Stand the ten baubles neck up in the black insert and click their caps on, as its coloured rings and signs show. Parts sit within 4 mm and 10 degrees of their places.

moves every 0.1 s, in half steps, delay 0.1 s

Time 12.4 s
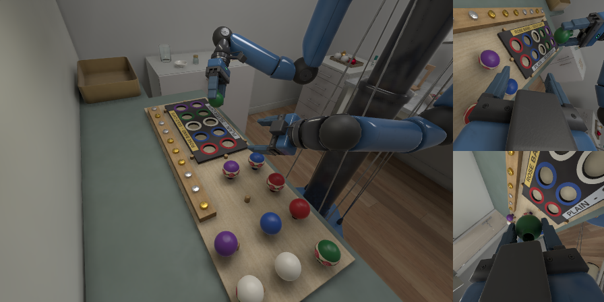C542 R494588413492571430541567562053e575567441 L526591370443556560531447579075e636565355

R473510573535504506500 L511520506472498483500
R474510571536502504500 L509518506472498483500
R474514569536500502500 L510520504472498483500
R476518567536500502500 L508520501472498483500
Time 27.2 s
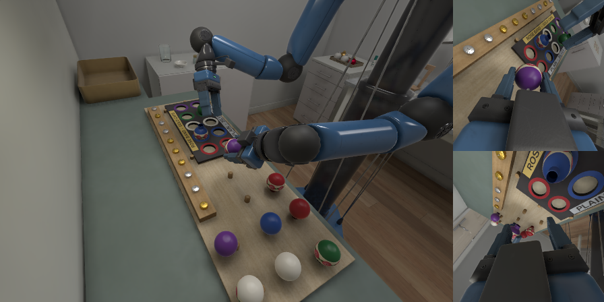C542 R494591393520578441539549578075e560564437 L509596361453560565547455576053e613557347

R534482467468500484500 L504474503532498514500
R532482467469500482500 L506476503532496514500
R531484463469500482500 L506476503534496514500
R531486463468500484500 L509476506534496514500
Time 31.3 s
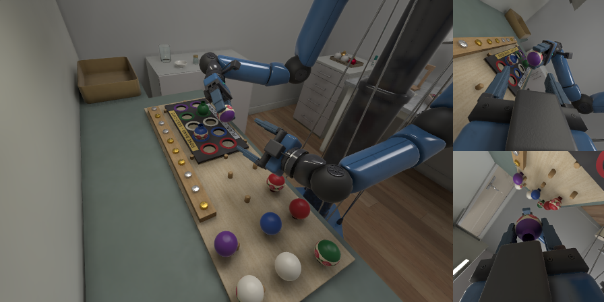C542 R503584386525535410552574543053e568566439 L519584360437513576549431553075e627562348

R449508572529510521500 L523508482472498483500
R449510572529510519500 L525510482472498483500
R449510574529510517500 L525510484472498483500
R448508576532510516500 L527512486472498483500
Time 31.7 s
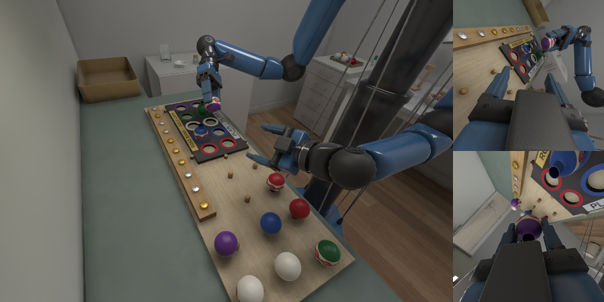C542 R491586402512557419544570556053e564565441 L525586356439537570540438568075e632564349

R448508576532508516500 L528512489473498481500
R448510576534506514500 L528512491475496481500
R448510576534504512500 L528514491474496483500
R448508576535504510500 L526516490472498483500
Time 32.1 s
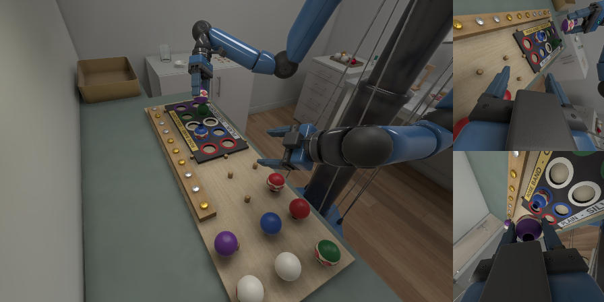C542 R480588420500576435541559570053e557563444 L531589353444559559530448580075e635565351

R448508576535504510500 L526516490472498483500
R448510576535502508500 L526518492472498483500
R451512575535500508500 L524522492473498481500
R453516573535498508500 L522524492473498481500
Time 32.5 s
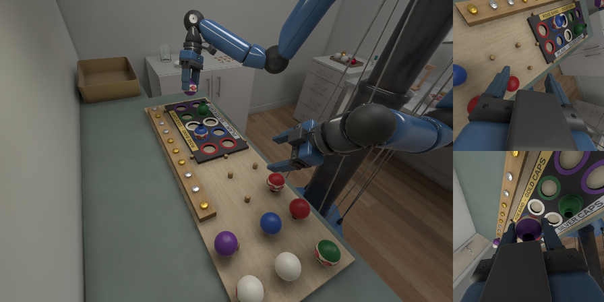C542 R468590437494590457538542582053e548560446 L537593351452577543522463590075e638565353

R453524571537496506500 L519524493472498483500
R456538566537496506500 L515526494474498483500
R462552556535496506500 L513530494474496483500
R473558540534494506500 L511530494472496483500
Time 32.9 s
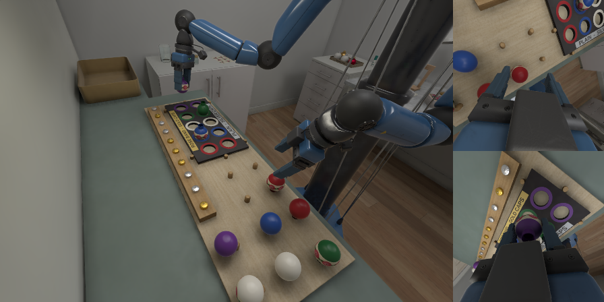C542 R458598452490598483534520592053e541557448 L540598349463589525517480597075e637565355

R484560524530494505500 L509530495473498481500
R494554511522494504500 L507528497476498484500
R498538502514496502500 L504524499482498489500
R500522500508498503500 L502516500489500494500
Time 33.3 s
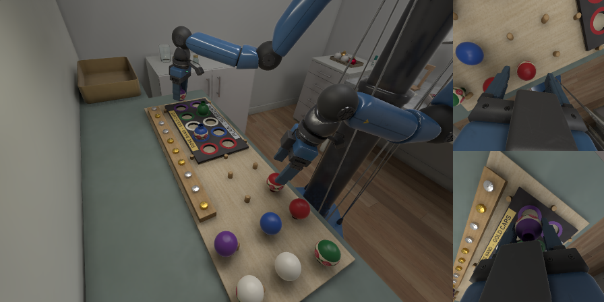C542 R455610457488599502530502595053e541557446 L542605349474596506513497599075e635565356

hold
hold
L500498500500500500500
hold
R500506498 L500506500
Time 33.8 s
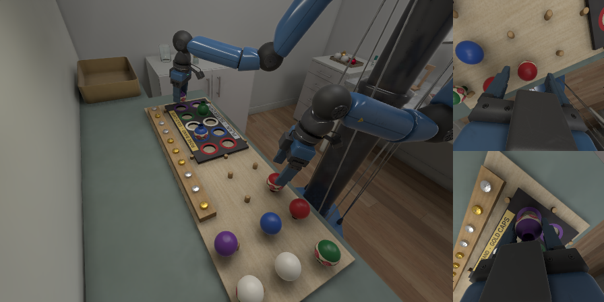C542 R455611457486599504529500596053e542558445 L542606348476597503513500599075e634565357

R500516500 L502514500
R500526500 L502524500
R502530500 L502532500
R502530500 L500536500
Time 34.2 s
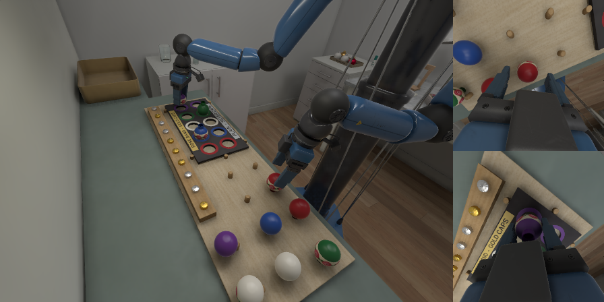C542 R455615457487599504529500596053e542558445 L542610348476597503513500599075e635565357

R500524500 L500534500
R500514500 L502528500
R500506500 L502520500
R500504500 L500512500
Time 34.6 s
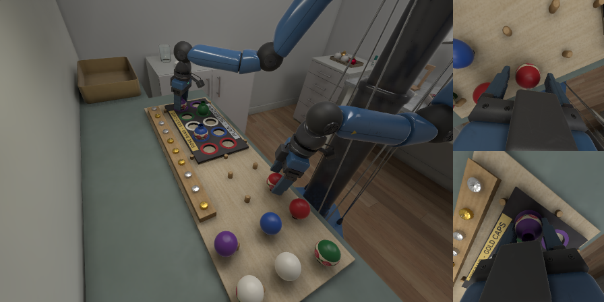C542 R455620457486599504529501596053e542558445 L542617349476597503513500599075e636565357

R500502500
L500500500
R500502500500500498522 L500500500500500500472
hold
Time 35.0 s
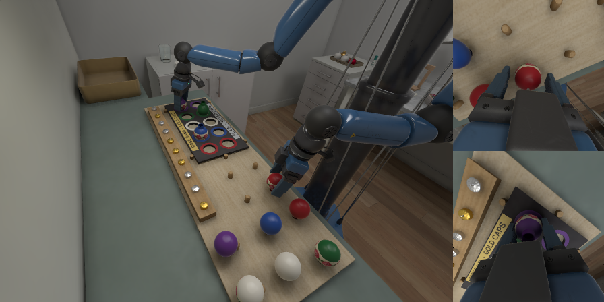C542 R455620457486599504529500596053e542558445 L543619348476597503513500599075e636565357

hold
hold
hold
hold
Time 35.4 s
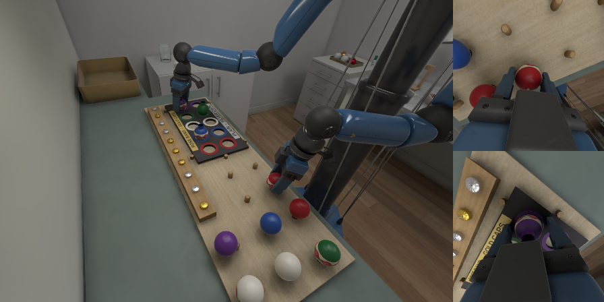C542 R455621457487599504529500596075e542558445 L542619348476597503513500599054e636565357

R502496500 L500496500
R500484500 L500486500500500500493
R500470500 L500474500500500500504
R500450498494502499500 L500460500504500503500
